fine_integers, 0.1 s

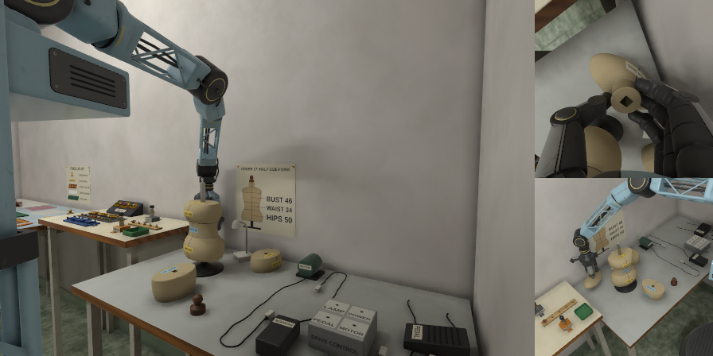R 889 73 108, 0 0 -100, 65 -76 0, 38, tips 0 -29 175, 30 25 177, 0 33 178, -30 19 176. Camera -273 -475 415, 97 23 -6, 23 -97 0
88881,7289,10765,-29453,-10838,56,3822,0,-2884,17507,3034,2504,17721,0,3267,17850,-3034,1891,17558

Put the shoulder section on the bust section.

88276,7779,15644,-27265,-15555,66,2329,0,-984,16807,3034,1504,17421,0,1267,17250,-3034,1591,17458
